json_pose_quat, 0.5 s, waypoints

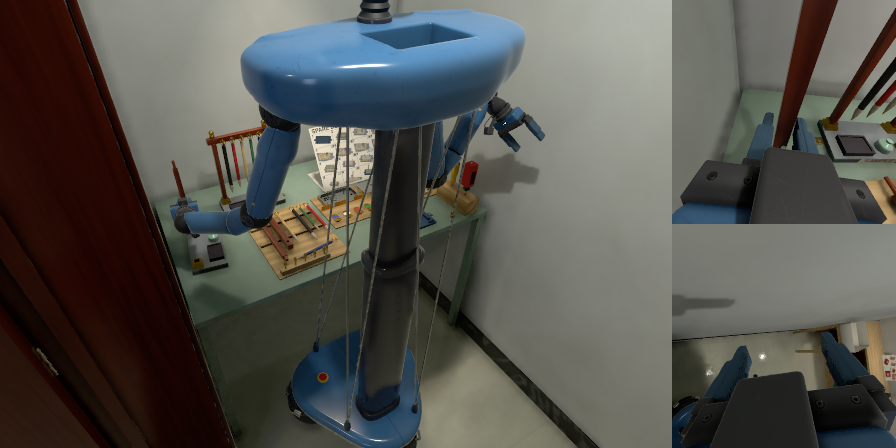R -3 -636 1222, -61 -47 -64, -71 -3 70, 94. L 621 447 965, 96 -14 -25, -14 -99 0, 28. Base. Camera -793 554 1851, 69 -38 -61, -49 -87 -1
{"right": {"position": [-0.003, -0.636, 1.222], "rotation": [0.411, 0.710, -0.563, -0.104], "gripper": 0.094}, "left": {"position": [0.621, 0.447, 0.965], "rotation": [0.044, 0.789, -0.058, 0.610], "gripper": 0.028}, "base": [0.000, 0.000, 0.000]}

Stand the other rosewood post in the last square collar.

{"left": {"position": [0.593, 0.451, 0.973], "rotation": [0.045, 0.792, -0.059, 0.606]}}
